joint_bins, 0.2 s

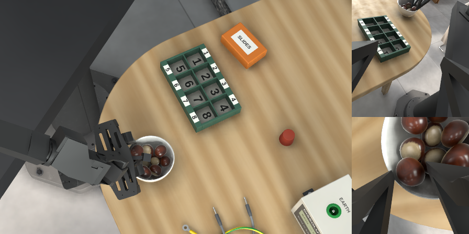R joints 24 15 119 46 40 125, 390 -222 52, 4 52 -85, 71 -62 -34, 35. L joints 23 -11 137 87 49 66, 321 194 206, 18 -89 -41, -97 -22 5, 66. Camera 625 -545 1199, -16 35 -92, 88 47 3

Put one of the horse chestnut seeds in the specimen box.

129 129 128 130 128 126 96 128 128 128 128 128 128 255
